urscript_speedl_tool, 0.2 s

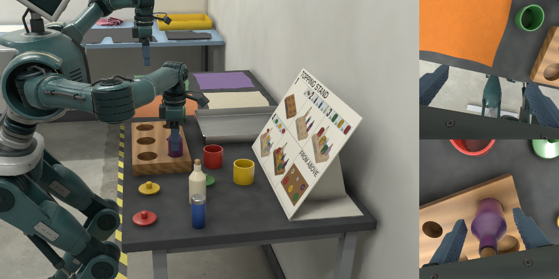R -97 569 1243, -1 100 1, 4 1 -100, 66. L -228 427 1657, 0 100 0, 16 0 -99, 110. Base. Camera 1448, 0 41 91, 100 -1 0

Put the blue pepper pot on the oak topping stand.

speedl(in_tool([-0.002, -0.002, -0.150, 0.00, 0.00, 0.00]), a=5) # right
rq_move(101) # right
speedl(in_tool([0.000, 0.000, 0.000, 0.00, 0.00, 0.00]), a=5) # left
rq_move(0) # left
set_base([0.000, 0.000, 0.00])
